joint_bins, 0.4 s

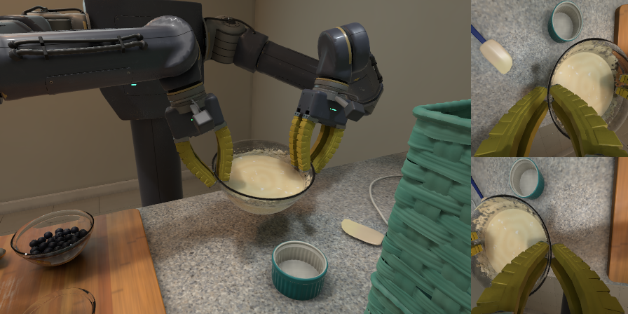R joints 86 24 -87 122 -132 96 84, 483 13 128, 15 25 -95, -24 -93 -29, 2. L joints 61 45 -51 119 -137 120 17, 518 193 128, 5 -30 -95, -13 -95 29, 2. Camera 933 -179 382, -82 42 -39, 45 89 1

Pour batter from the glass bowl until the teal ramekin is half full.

126 127 132 90 152 121 94 0 144 115 115 85 133 134 105 0
